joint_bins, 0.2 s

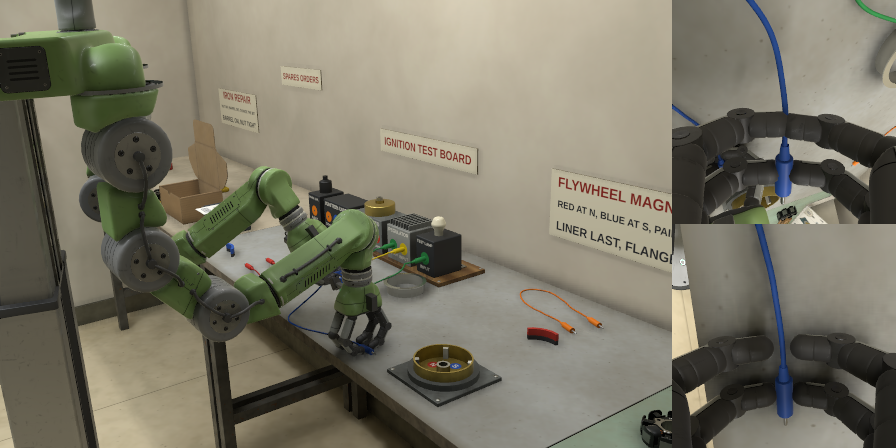R joints -15 -1 31 80 124 142 121, 479 -87 -3, 0 0 -100, 95 32 0, 10, tips 18 -14 130, 18 12 130, -18 13 130, -18 -13 130. L joints -10 -17 29 113 153 115 -6, 485 78 89, 46 -28 -84, 86 37 35, 0, tips 17 5 129, 18 -4 129, -18 -10 128, -18 11 128. Torso joints 667. Base. Camera 79 -1307 673, 27 91 -30, 95 -30 -5

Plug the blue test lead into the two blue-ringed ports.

128 128 128 128 128 128 128 4 128 130 128 128 125 128 128 131 128 128 125 128 128 128 128 128 128 128 128 0 128 128 128 128 128 128 128 128 128 128 128 128 128 128 128 128
